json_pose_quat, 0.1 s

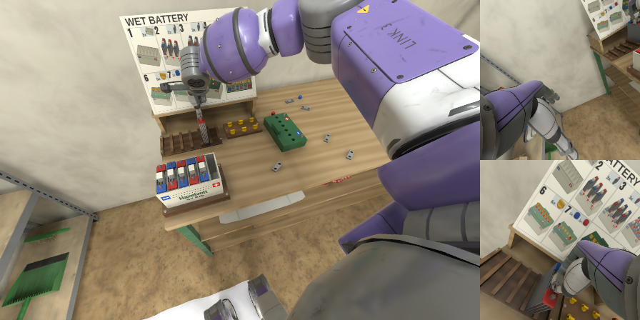R 638 -132 990, 0 0 -100, 98 -18 0, 6, tips 15 32 124, 15 61 126, 6 45 63, -10 42 56. L 332 398 1095, 0 0 -100, -100 0 0, 96, tips 15 12 123, 21 -106 124, 4 -106 125, -13 -107 122. Base. Head -27 53. Camera 122 -34 1371, 53 -28 -80, -46 -89 0
{"right": {"position": [0.638, -0.132, 0.990], "rotation": [0.000, -0.768, -0.641, 0.002], "gripper": 0.006, "thumb": [0.015, 0.032, 0.124], "index": [0.015, 0.061, 0.126], "middle": [0.006, 0.045, 0.063], "ring": [-0.010, 0.042, 0.056]}, "left": {"position": [0.332, 0.398, 1.095], "rotation": [0.000, -0.707, 0.707, -0.001], "gripper": 0.096, "thumb": [0.015, 0.012, 0.123], "index": [0.021, -0.106, 0.124], "middle": [0.004, -0.106, 0.125], "ring": [-0.013, -0.107, 0.122]}, "base": [0.000, 0.000, 0.000], "head": [-0.480, 0.931]}

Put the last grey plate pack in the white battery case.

{"right": {"position": [0.637, -0.132, 0.993], "rotation": [0.000, -0.768, -0.641, 0.001], "gripper": 0.000, "thumb": [0.017, 0.054, 0.116], "index": [0.019, 0.040, 0.117]}, "left": {"position": [0.331, 0.398, 1.095]}, "head": [-0.479, 0.930]}
